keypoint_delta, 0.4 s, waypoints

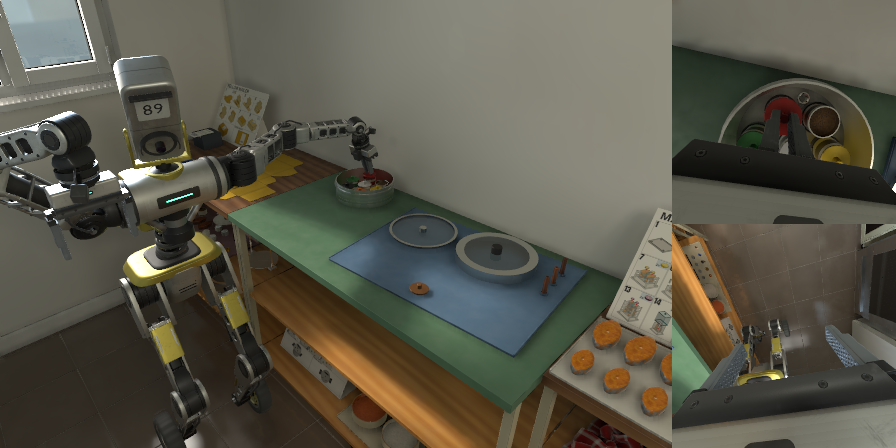R -459 439 744, 0 100 0, -77 0 -64, 110. L 108 738 1751, 24 95 20, 64 0 -77, 12. Base. Camera 1641, -2 49 87, 100 4 0

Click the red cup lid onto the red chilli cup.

R500500500 L500523501497500503503500495
